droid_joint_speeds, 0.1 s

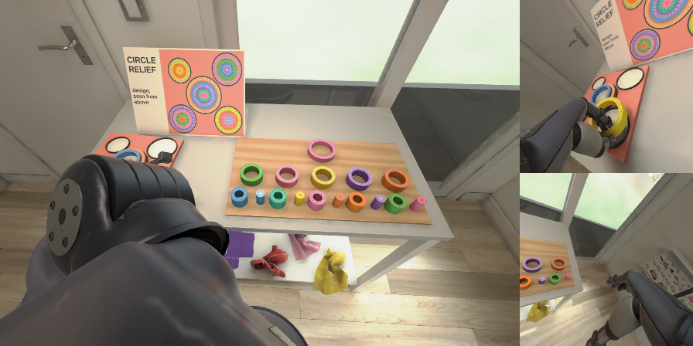R joints 91 34 -64 117 -115 105 -108, 498 -101 348, 0 0 -100, 100 0 0, 96, tips 15 -12 123, 21 106 124, 4 106 125, -13 107 122, -28 104 102. L joints -49 1 63 139 12 -76 50, 88 564 70, 3 12 -99, -6 -99 -12, 7, tips 15 -36 124, 24 -57 126, 7 -59 125, -10 -43 56, -22 -42 51. Torso joints 705. Base. Head 49 52. Camera 99 57 610, 40 47 -79, 75 -66 0

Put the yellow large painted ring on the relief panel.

[0.00, 0.01, 0.00, 0.01, 0.00, 0.00, 0.00, 0.00, 0.000, 0.000, 0.000, 0.000, 0.000, 0.000, 0.000, 0.000, 0.000, 0.000, 0.000, 0.000, 0.000, 0.000, 0.000, 0.00, -0.11, -0.04, -0.08, -0.09, 0.15, 0.00, 1.00, 0.000, 0.000, 0.000, 0.000, 0.000, 0.000, 0.000, 0.000, 0.000, 0.000, 0.000, 0.000, 0.000, 0.000, 0.000, 0.001, 0.000, 0.000, 0.00, 0.00, 0.00]
